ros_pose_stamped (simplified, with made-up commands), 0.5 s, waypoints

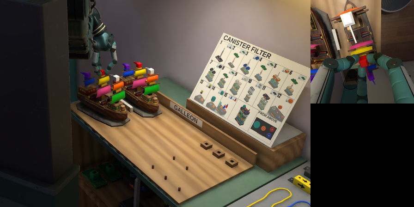R 562 175 1003, -5 -2 -100, -42 91 0, 16, tips 0 -16 153, 16 9 153, -13 7 152. Base. Camera -795 -590 1705, 82 32 -48, 39 -92 6
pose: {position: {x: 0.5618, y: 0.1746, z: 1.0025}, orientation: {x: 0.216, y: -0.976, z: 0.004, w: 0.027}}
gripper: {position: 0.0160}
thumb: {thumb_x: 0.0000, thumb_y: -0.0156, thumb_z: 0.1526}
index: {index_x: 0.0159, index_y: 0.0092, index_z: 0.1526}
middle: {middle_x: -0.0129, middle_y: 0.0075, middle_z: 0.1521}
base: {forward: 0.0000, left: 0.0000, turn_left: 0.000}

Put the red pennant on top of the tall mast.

pose: {position: {x: 0.5618, y: 0.1747, z: 1.0034}, orientation: {x: 0.216, y: -0.976, z: 0.004, w: 0.027}}
gripper: {position: 0.0223}
thumb: {thumb_x: 0.0000, thumb_y: -0.0185, thumb_z: 0.1529}
index: {index_x: 0.0195, index_y: 0.0111, index_z: 0.1530}
middle: {middle_x: -0.0153, middle_y: 0.0087, middle_z: 0.1522}
base: {forward: -0.0002, left: 0.0000, turn_left: 0.000}
